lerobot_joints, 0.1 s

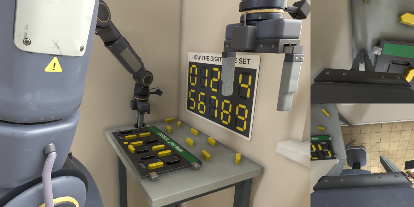R joints -24 14 -5 91 -18 83 22, 422 -170 277, 0 0 -100, 0 -100 0, 110. L joints 16 37 -16 90 -28 42 -11, 465 470 16, 0 21 -98, -5 -98 -21, 13. Torso joints 536. Base. Camera 102 -439 360, 42 87 -25, 90 -44 0
{"right_j1.pos": -23.6, "right_j2.pos": 13.5, "right_j3.pos": -5.4, "right_j4.pos": 90.6, "right_j5.pos": -17.9, "right_j6.pos": 82.8, "right_j7.pos": 21.7, "right_grip.pos": 100, "left_j1.pos": 15.8, "left_j2.pos": 37.0, "left_j3.pos": -16.0, "left_j4.pos": 89.9, "left_j5.pos": -28.3, "left_j6.pos": 41.9, "left_j7.pos": -10.8, "left_grip.pos": 12, "t1.pos": 535.7, "forward.pos": 0.0, "left.pos": 0.0, "turn_left.pos": 0.0}

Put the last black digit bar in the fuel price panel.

{"right_j1.pos": -23.7, "right_j2.pos": 13.5, "right_j3.pos": -5.4, "right_j4.pos": 90.5, "right_j5.pos": -17.9, "right_j6.pos": 82.9, "right_j7.pos": 21.7, "right_grip.pos": 100, "left_j1.pos": 16.2, "left_j2.pos": 36.4, "left_j3.pos": -15.3, "left_j4.pos": 89.8, "left_j5.pos": -28.8, "left_j6.pos": 42.6, "left_j7.pos": -10.7, "left_grip.pos": 0, "t1.pos": 535.3, "forward.pos": 0.0, "left.pos": 0.3, "turn_left.pos": 0.0}
